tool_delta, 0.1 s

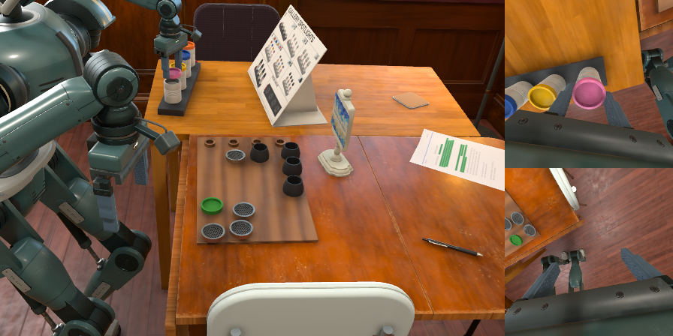R -172 518 628, 1 100 0, -20 0 -98, 110. L -219 704 1502, 0 100 1, -49 1 -87, 54. Base. Camera 838, 3 58 81, 100 -5 0

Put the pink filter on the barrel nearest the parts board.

R500500500 L495500507500500500494
